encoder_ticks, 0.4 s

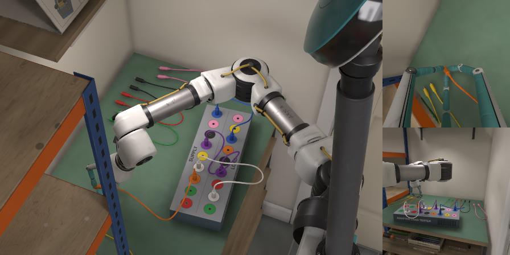R joints 98 43 -91 97 -114 70 53, 698 -132 40, 49 4 -87, -87 -7 -50, 10, tips 0 -13 198, 9 5 198, -9 5 198. Torso joints 243. Base. Camera 89 587 1486, 24 -56 -79, -92 -39 -1
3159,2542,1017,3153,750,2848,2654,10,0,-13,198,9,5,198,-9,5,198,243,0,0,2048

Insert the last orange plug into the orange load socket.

3169,2565,1022,3180,759,2860,2654,0,0,2,192,-12,-6,188,12,-6,188,243,0,0,2048
